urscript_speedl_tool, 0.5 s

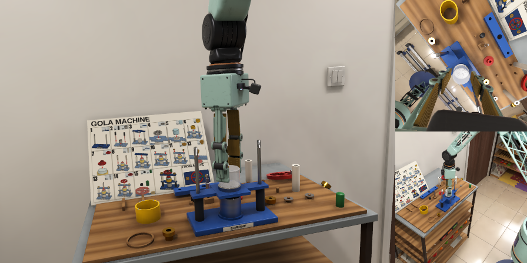R 68 233 735, 0 100 0, 49 0 87, 67. Base. Camera 1270, -1 18 98, 100 6 0

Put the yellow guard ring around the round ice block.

speedl(in_tool([0.004, -0.002, -0.149, 0.00, 0.00, 0.00]), a=5)
rq_move(128)
set_base([0.000, 0.000, 0.000])
